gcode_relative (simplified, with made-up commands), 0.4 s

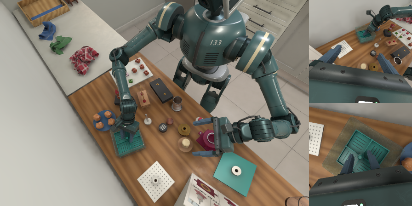R 609 -108 59, 45 10 -89, 21 -98 -1, 40. L 479 188 268, 43 -71 -56, -88 -46 -10, 110. Base. Camera 688 193 866, -35 -33 -88, -58 81 -7

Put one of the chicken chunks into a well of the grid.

T1 G91 G1 X-3.4 Y-16.5 Z68.3 A-1.8 B3.4 C3.8 S49.5
